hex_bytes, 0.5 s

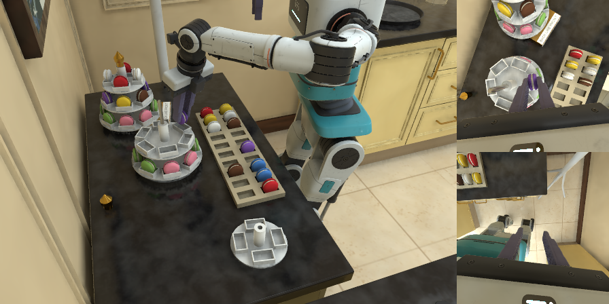R 98 458 1316, 0 100 0, -10 0 99, 50. L -133 571 846, -23 95 21, 69 1 72, 21. Base. Camera 707, 0 64 77, 100 1 0

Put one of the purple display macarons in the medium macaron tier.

8008008008008008009C07B67F48BE7F780181EE19800800800
